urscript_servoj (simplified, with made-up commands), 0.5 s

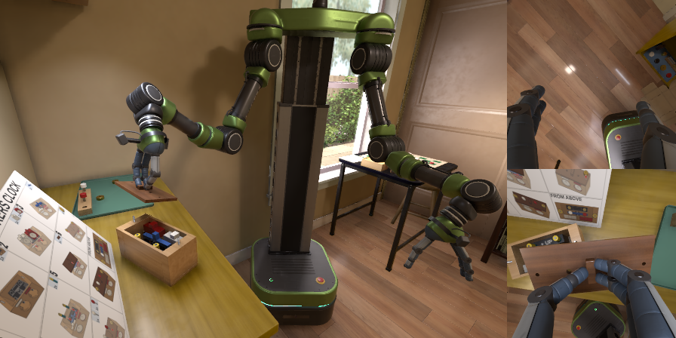R joints 43 27 97 42 -104 103, 550 -554 986, 21 -18 -96, -68 -73 -1, 8, tips 0 -13 144, 12 12 146, -12 12 146. L joints 16 22 68 41 -100 58, 613 281 767, 22 -6 -97, -25 -97 0, 126, tips 0 75 145, 12 -74 147, -12 -74 147. Torso joints 615. Base. Camera 1159 -273 1258, -94 2 -34, 1 100 3
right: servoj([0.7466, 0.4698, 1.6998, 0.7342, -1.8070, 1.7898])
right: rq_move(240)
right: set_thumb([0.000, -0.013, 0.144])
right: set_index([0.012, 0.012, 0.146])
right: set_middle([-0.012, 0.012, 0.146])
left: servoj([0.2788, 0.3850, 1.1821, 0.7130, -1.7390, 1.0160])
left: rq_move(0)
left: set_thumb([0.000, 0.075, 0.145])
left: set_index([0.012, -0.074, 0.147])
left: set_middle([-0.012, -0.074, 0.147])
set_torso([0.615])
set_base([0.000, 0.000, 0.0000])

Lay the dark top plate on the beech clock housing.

right: servoj([0.5599, 0.6931, 1.2754, 0.7103, -1.8220, 1.8129])
right: rq_move(255)
right: set_thumb([0.000, 0.005, 0.136])
right: set_index([0.012, -0.003, 0.140])
right: set_middle([-0.012, -0.004, 0.140])
left: servoj([0.2794, 0.3831, 1.1858, 0.7138, -1.7405, 1.0164])
set_base([0.000, 0.000, 0.0002])
